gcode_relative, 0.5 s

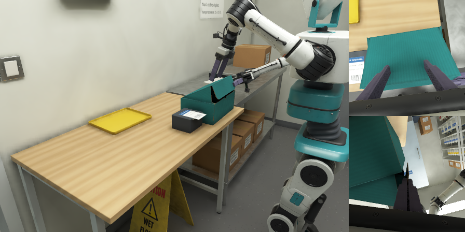R 464 -118 156, -2 100 0, -90 -2 43, 2. L 521 -2 217, 31 1 -95, 3 -100 0, 88. Base. Camera -45 1203 536, 53 -76 -38, -82 -57 -1

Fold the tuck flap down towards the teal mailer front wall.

T1 G91 G1 X6.1 Y0.2 Z-11.4 A0.2 B-11.0 C0.3 S0.0
T2 G91 G1 X-5.8 Y-0.6 Z-6.4
